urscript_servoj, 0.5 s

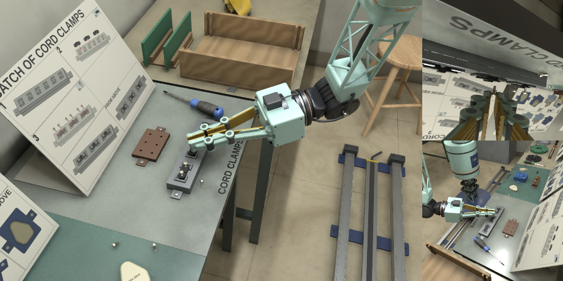R joints 68 68 95 78 81 16, 613 -581 66, 85 49 -22, -50 86 -3, 7. Torso joints 146. Camera 394 28 726, 21 -67 -71, -96 -29 0
servoj([1.1923, 1.1885, 1.6498, 1.3690, 1.4065, 0.2782])
rq_move(244)
set_torso([0.146])

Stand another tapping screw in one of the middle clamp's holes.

servoj([1.1928, 1.2033, 1.6477, 1.3784, 1.4028, 0.2291])
rq_move(255)
